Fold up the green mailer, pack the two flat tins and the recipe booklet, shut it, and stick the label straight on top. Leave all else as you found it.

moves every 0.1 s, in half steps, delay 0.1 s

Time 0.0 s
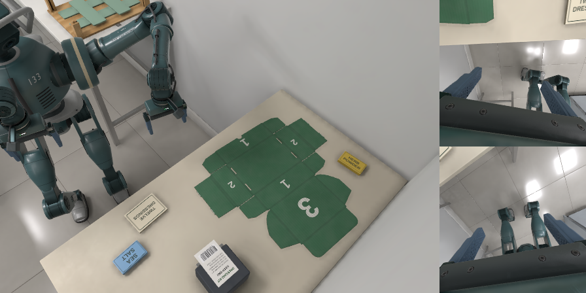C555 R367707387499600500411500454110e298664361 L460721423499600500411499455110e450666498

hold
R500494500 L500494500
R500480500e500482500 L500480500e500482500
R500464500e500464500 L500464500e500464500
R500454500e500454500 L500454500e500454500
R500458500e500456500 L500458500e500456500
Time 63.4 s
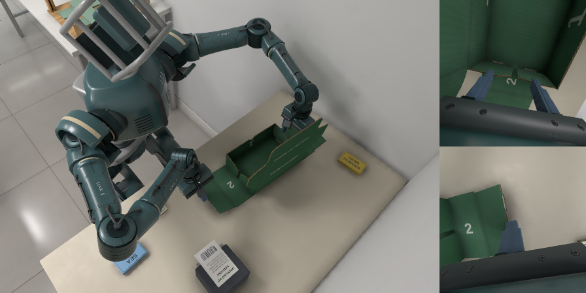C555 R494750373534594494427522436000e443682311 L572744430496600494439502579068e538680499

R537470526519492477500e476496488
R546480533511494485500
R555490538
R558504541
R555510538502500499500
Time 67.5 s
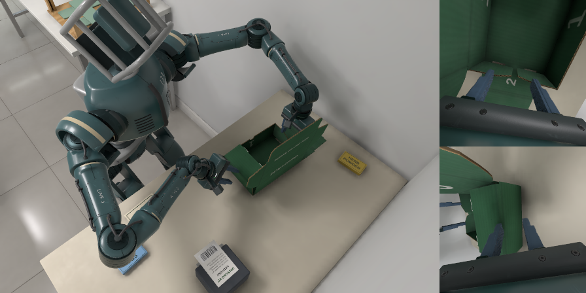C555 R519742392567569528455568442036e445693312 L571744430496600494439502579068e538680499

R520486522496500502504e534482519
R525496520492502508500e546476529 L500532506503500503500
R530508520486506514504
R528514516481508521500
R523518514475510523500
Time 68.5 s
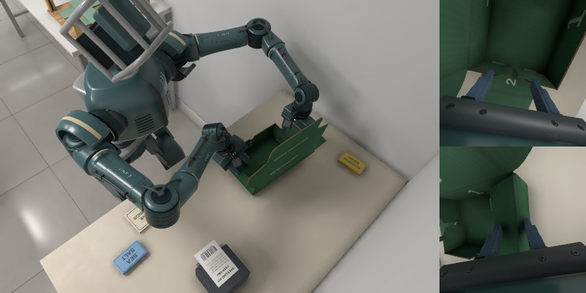C555 R527745400545589494432530434040e473680337 L571744430496600494439502579068e538680499

R506532498467512516494
R503534497470512510496
R504536498473510507490
R502534495479508507473
R500526496486506503500
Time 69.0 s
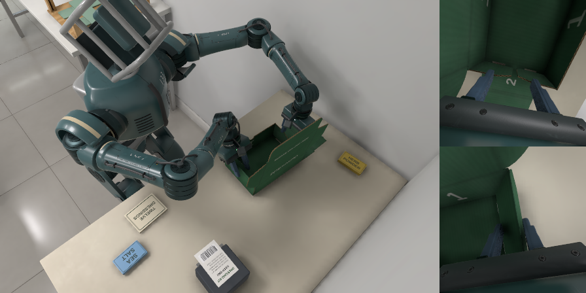C555 R526752399532588465422503437029e481681353 L571744430496600494439502579068e538680499

R501520497494502500500
R501520497 L502532504503500503497
R500516494
R497516493
R498516494
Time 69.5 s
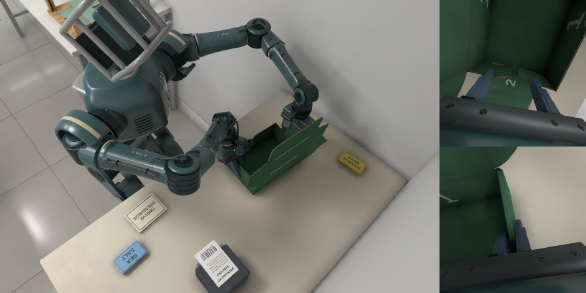C555 R525753398533586461421502438010e481681353 L571744430496600495439502579068e538680499

R498518494
R498524494
R498532494
R498536494
R498536494
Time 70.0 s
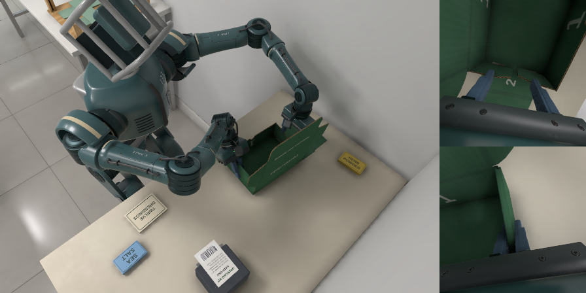C555 R525755398533586460421502439009e482682353 L571744430496600494439502579068e538680499

R498536494
R500540494500500506496
R500540494
hold
hold
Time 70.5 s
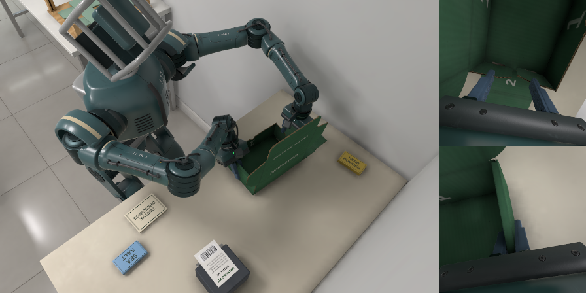C555 R525757398532587462421502439009e481684353 L571744430497600495439502579065e538680499

hold
hold
L502530504502500506503
L502530504502500506503
L502530504503500503503
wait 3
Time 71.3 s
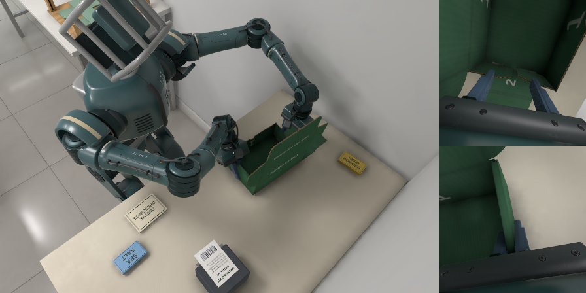C555 R525757398532587462421502439009e481684353 L571744431496600495439502579066e538680499

hold
R506504498501500502500
hold
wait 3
R504502498500500500500
hold
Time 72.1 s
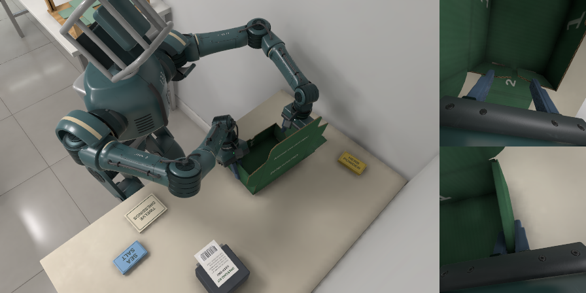C555 R525757398532587462421502439009e481684353 L571744430496600495439502579067e538680499

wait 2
R504506498501500502508
R501518497499500503500
R500532494496500502500
R499538492
hold
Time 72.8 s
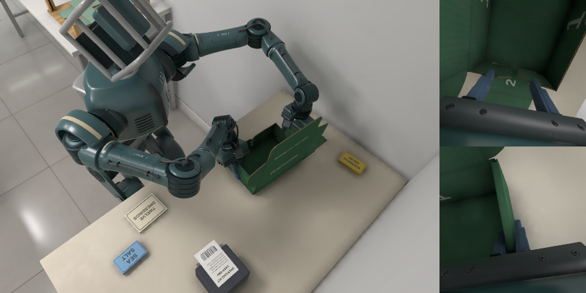C555 R525757398531587462421502439010e481684352 L571744430496600494439502579067e538680499

R501534491494500500506
R501536491
R501538491
R501540491494500500492
hold
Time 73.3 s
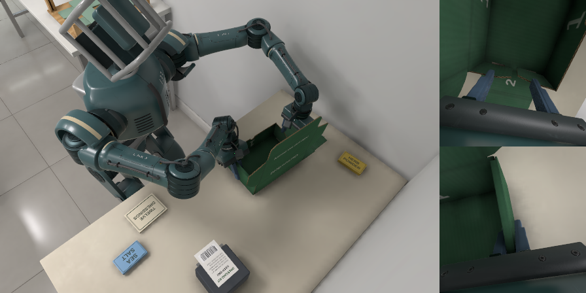C555 R525758398531587463421502439009e481685352 L571744430496600495439502579067e538680499

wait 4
R501528491 L502522504
R501514491 L500514506502500504460
R497502488 L498506505502500504460
R491494484 L494498500503500501460
R472492473 L479490485500500500460
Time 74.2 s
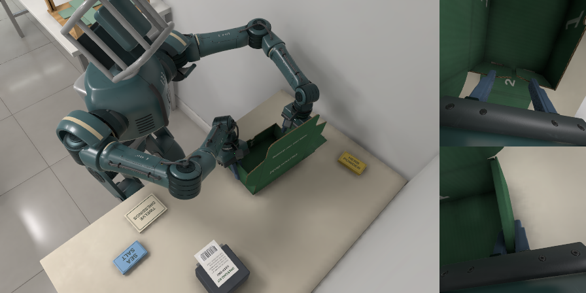C555 R524757397531587462422501438009e481684351 L571744431495600495439500579053e538680499

R452494463e483484464 L463486474499498498460
R444500458e477484453 L457486468499498498461
R443502456e474486452 L457488468497498499500
R443502456e472490453 L455490469
R443500456e470492454 L454488467497496499500
